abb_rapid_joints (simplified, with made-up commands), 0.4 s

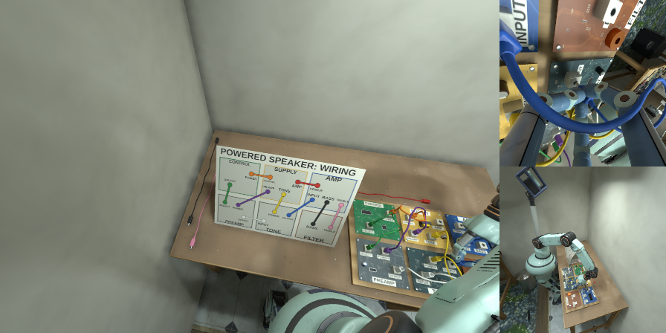R joints 44 59 77 -15 77 159, 265 -375 72, -62 19 -76, -74 20 65, 4, tips 0 -5 144, 11 4 146, -12 5 146. Torso joints 316. Base. Camera 37 224 754, 53 11 -84, 20 -98 0
MoveAbsJ [44.1,59.4,76.9,-14.8,77.5,158.7], v10, fine, tool0;
g_MoveTo 3.7;
Set_thumb [0.0,-4.8,144.0];
Set_index [10.6,4.1,146.4];
Set_middle [-12.4,5.0,146.0];
Set_torso [315.9];
Set_base [0.0,0.0,0.0];

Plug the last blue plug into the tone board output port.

MoveAbsJ [44.1,60.4,76.4,-14.8,77.0,158.8], v20, fine, tool0;
g_MoveTo 0.0;
Set_thumb [0.0,4.7,138.3];
Set_index [-9.5,-5.6,133.4];
Set_middle [7.7,-4.7,134.0];
Set_base [0.0,0.1,0.0];
